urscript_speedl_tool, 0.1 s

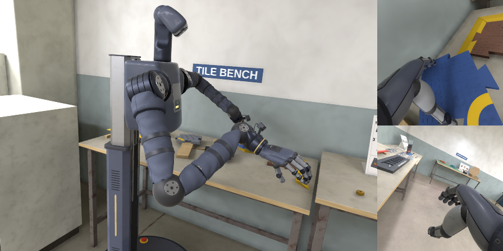R 365 346 771, 49 87 -9, 64 -43 -63, 70, tips 15 4 124, 21 89 125, 4 89 126, -12 89 121, -28 91 108. L 386 457 1512, 8 100 -2, -84 6 -54, 96, tips 16 28 114, 22 -117 117, 5 -121 117, -11 -125 110, -28 -111 97. Base. Camera 530, 2 24 97, 100 -6 0

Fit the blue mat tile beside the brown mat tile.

speedl(in_tool([0.000, 0.000, 0.000, 0.00, 0.00, 0.00]), a=5) # right
rq_move(70) # right
set_thumb([0.000, 0.000, 0.000]) # right
set_index([0.000, 0.000, 0.000]) # right
set_middle([0.000, 0.000, 0.000]) # right
set_ring([0.000, 0.000, 0.000]) # right
set_little([0.000, 0.000, 0.000]) # right
speedl(in_tool([0.061, 0.019, 0.008, 0.08, 0.01, -0.65]), a=5) # left
rq_move(0) # left
set_thumb([0.000, 0.000, 0.000]) # left
set_index([0.000, 0.000, 0.000]) # left
set_middle([0.000, 0.000, 0.000]) # left
set_ring([0.000, 0.000, 0.000]) # left
set_little([0.000, 0.000, 0.000]) # left
set_base([0.000, 0.000, 0.00])
